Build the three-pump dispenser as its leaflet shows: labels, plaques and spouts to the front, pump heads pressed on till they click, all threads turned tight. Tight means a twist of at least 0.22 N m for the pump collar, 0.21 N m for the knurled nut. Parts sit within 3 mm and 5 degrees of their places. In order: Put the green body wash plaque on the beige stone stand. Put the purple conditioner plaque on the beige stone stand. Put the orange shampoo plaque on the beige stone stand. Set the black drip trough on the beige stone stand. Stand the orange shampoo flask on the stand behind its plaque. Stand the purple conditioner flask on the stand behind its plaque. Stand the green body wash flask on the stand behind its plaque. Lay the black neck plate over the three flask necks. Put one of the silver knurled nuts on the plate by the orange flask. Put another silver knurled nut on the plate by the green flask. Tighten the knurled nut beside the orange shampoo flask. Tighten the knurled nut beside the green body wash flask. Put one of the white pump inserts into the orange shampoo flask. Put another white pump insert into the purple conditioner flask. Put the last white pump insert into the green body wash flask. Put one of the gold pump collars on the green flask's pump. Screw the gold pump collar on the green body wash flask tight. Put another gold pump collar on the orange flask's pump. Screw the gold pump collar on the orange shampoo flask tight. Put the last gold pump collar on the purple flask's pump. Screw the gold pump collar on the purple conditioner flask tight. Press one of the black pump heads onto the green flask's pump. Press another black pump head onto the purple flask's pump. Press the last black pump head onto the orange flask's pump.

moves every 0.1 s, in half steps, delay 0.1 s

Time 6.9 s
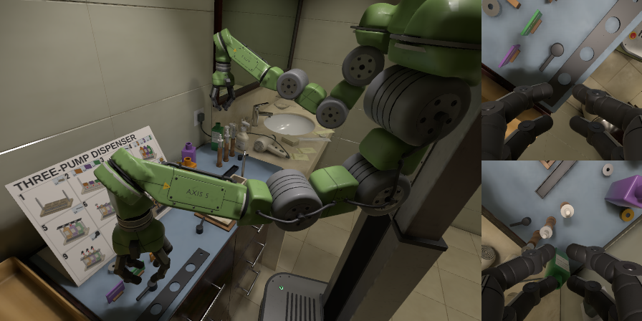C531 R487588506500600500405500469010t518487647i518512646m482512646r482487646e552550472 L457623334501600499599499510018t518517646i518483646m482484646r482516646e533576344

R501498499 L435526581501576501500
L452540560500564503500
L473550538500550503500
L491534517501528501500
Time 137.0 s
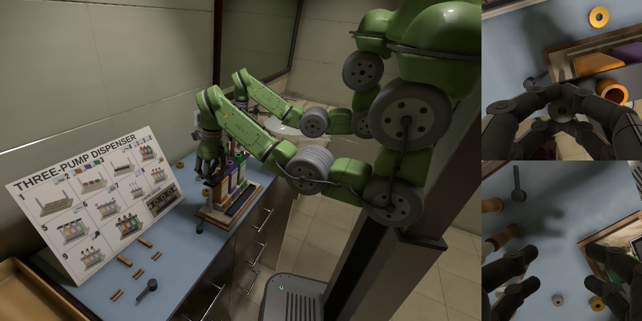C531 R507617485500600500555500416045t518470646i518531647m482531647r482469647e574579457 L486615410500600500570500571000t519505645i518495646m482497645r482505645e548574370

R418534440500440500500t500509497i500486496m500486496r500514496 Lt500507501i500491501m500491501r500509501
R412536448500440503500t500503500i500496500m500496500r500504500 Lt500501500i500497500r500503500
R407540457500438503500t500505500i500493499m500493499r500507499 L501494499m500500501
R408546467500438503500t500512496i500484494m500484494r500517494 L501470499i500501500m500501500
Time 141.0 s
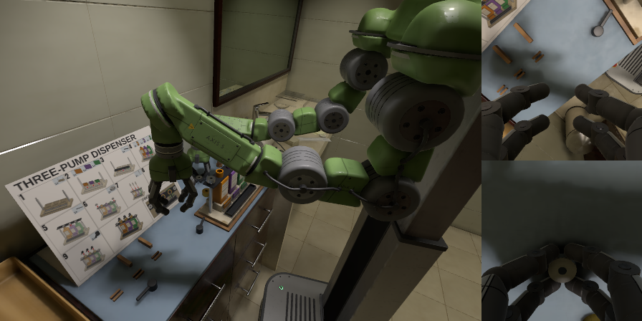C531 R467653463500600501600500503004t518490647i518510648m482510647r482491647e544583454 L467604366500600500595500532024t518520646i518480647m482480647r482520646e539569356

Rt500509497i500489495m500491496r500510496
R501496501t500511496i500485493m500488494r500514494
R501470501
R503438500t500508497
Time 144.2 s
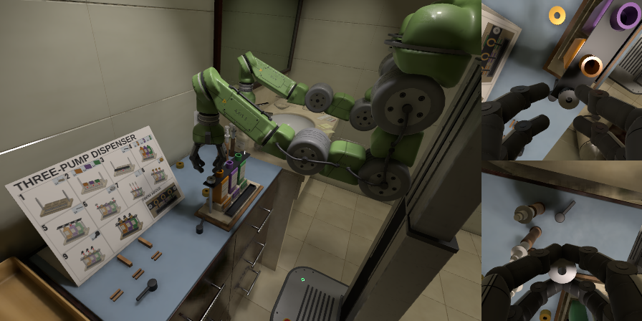C531 R511605506500600501597500475000t519494646i518506646m482506646r482495646e581561476 L483604412500600500600500505024t518520646i518480647m482480647r482520646e550569383

hold
hold
hold
R504498475500474500500
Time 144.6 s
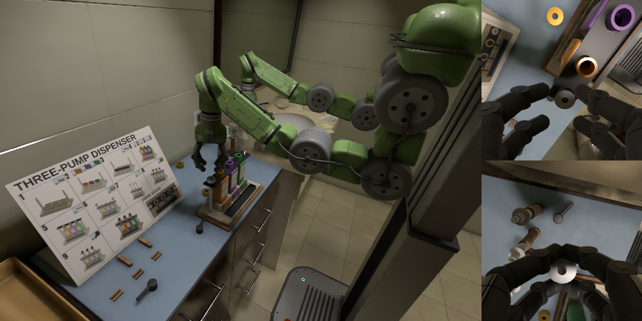C531 R512605506500600501597500475000t519494646i518506646m482506646r482495646e581561477 L484604413500600500600500505024t518520646i518480647m482480647r482520646e551569384

R512494451500448500500
R516492431500428500500
R518492422500416500500
R517494417499412499500
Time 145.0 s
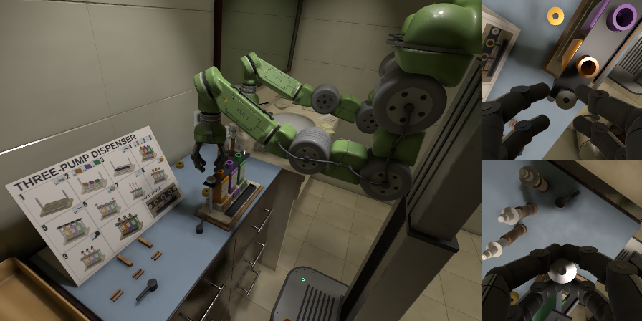C531 R513604497500600501600500508000t519494646i518506646m482506646r482495646e585561472 L484604413500600500600500505024t518520646i518480647m482480647r482520646e551569383

R515494416499412499500e520496466
R514494417499410499500e516506467
R515496419499410499500e513512469
R516502420499410499500
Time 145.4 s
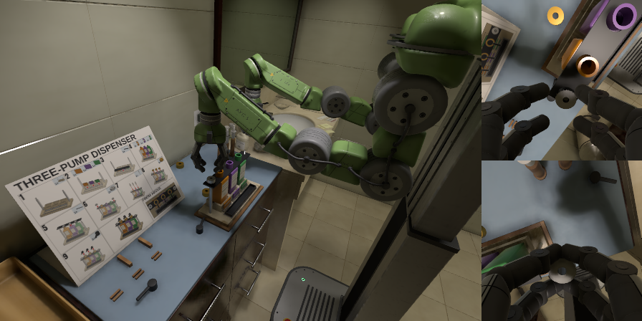C531 R517603477500600501567500574000t519494646i518506646m482506646r482495646e590560464 L484604413500600500600500505024t518520646i518480647m482480647r482520646e550569384

R516510423499414499500
R513524443497428500500
R509536468497444500500
R505526487500470500500
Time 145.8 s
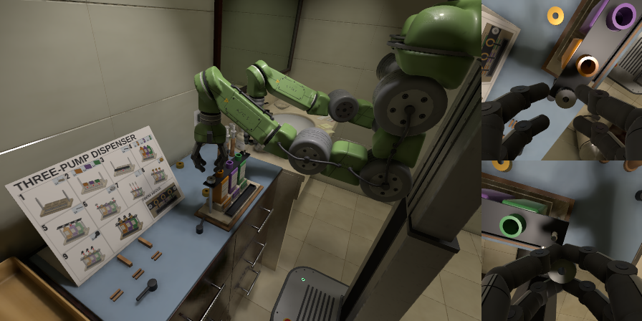C531 R519607463500600500514500599000t519494646i518506646m482506646r482495646e594562458 L484604412500600500600500505024t518520646i518480647m482480647r482520646e551569384

R503510497500490500500
hold
hold
hold
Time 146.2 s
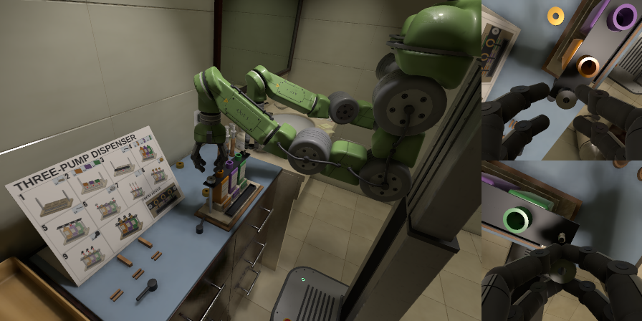C531 R520610462500600500505500600000t519494646i518506646m482506646r482495646e595563457 L484604413500600500600500505024t518520646i518480647m482480647r482520646e550569384

hold
hold
R503498503
hold
R503498500
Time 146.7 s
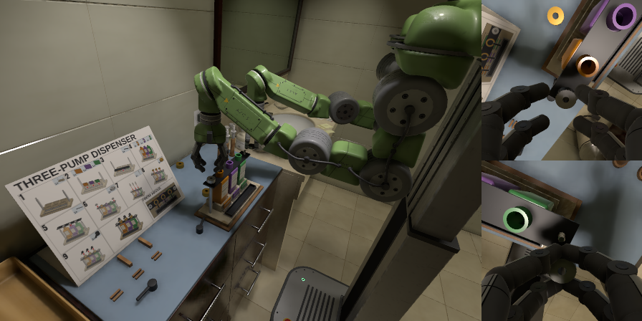C531 R520609462500600500506500600000t519494646i518506646m482506646r482495646e595563457 L484604413500600500600500505024t518520646i518480647m482480647r482520646e550569384

hold
hold
R479496500
R460498501500500503500
R469506501
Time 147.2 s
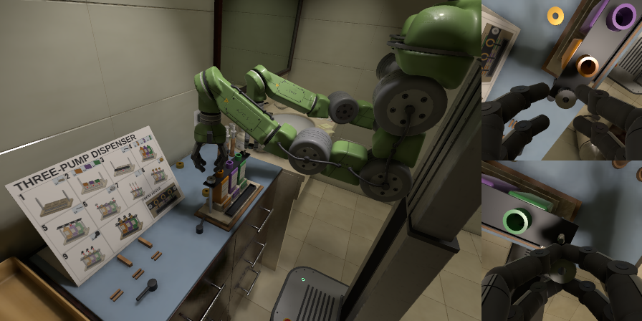C531 R518609462500600500506500600000t519494646i518506646m482506646r482495646e593563457 L484604413500600500600500505024t518520646i518480647m482480647r482520646e550569384

R490514501
R501514501
R506514500
R504516499
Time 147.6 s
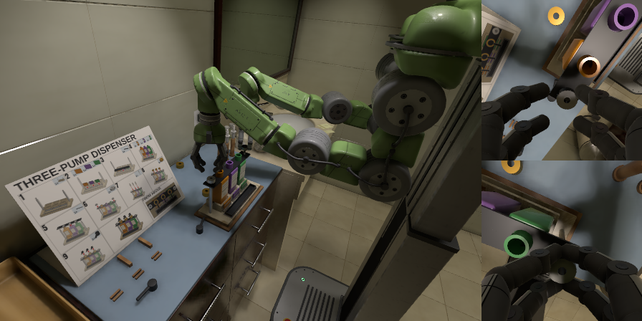C531 R513612462500600500506500600000t519494646i518506646m482506646r482495646e590564458 L484604413500600500600500505024t518520646i518480647m482480647r482520646e551569384

R504516499
R503510500
hold
Rt499507497i500488495m500490495r500510495
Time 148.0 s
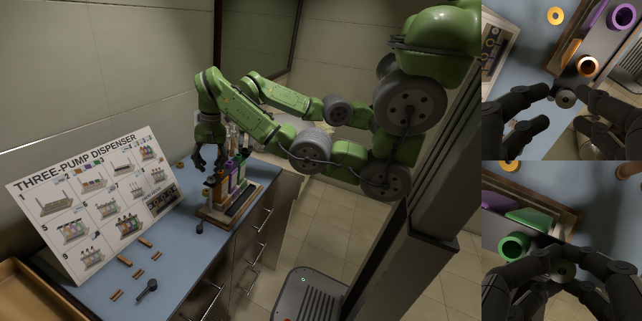C531 R514615462499600500506500600000t519494646i518506646m482506646r482495646e590566457 L484604413500600500600500505024t518520646i518480647m482480647r482520646e550569384

Rt499506497i500490496m500491496r500509496
L504498499500496500500t500498500i500502500m500502500r500498500
L503500497500474500500t500497499i500505498m500505498r500496499
L504502496500448500500t500499500i500502500m500502500r500499500
L506504495500434500500t500498499i500504499m500503499r500497499
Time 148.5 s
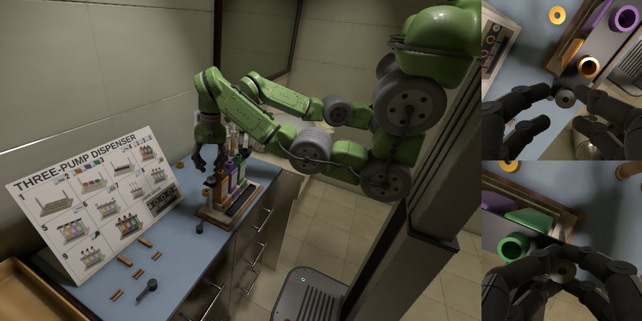C531 R514615462499600500506500600000t519494646i518506646m482507646r482495646e590566457 L484604412500600500599500513020t518518646i518482646m482482646r482519646e551568383

L505504493500430500500t500495499i500507498m500507498r500493498
Ri500489495 L505504493500430500500t500500501i500499501m500499501r500500501e504500496
L506506495500432500500t500502501e503506497
L506508495500438500500e503506497
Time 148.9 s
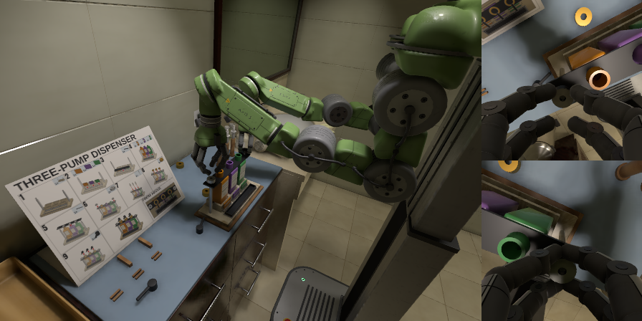C531 R514615462499600500506500600000t519494646i518506646m482507646r482495646e590566457 L485605411500600500580500560012t518515646i518487645m482486645r482514645e552567382

L506508495500446500500
Rt500507497 L506506497500468500500i500499500m500499500r500501500
hold
Rr500510495
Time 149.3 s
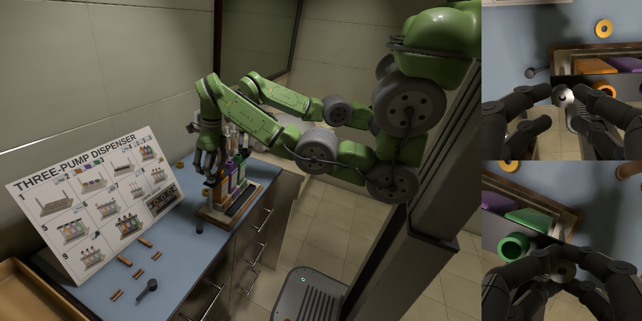C531 R514615462499600500506500600000t519494646i518506646m482507646r482495646e590566457 L485607410500600500552500585019t518518647i518483647m482482647r482517647e554567382

hold
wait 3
L504498502
hold
hold
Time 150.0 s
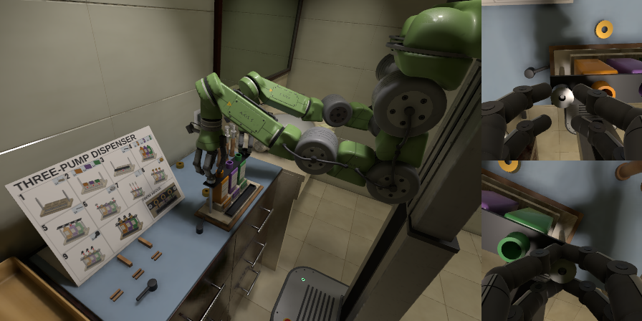C531 R514615462499600500506500600000t519494646i518506646m482507646r482495646e590566457 L485607410500600500552500585020t518518647i518482647m482482647r482518647e554567382

L503498500
hold
L503506500
L504518499
L504528499
L504534499
